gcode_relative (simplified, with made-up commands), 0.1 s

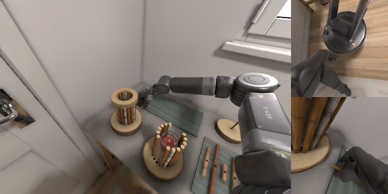R 572 -236 806, 0 0 -100, 85 53 0, 8, tips 15 30 125, 15 63 126, 6 44 72, -10 40 64, -22 40 58. L 220 262 639, 16 45 -88, 38 79 48, 96, tips 15 12 123, 21 -106 124, 4 -106 125, -13 -107 122, -28 -104 102. Base. Head -24 32. Camera 158 -37 1271, 67 -35 -65, -40 -91 7

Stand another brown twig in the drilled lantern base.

T1 G91 G1 X-2.2 Y4.3 Z0.5 A0.0 B0.0 C0.0 S7.4
T1 M100 (middle) 0.0 -0.1 1.3
T1 M100 (ring) 0.0 -0.1 1.4
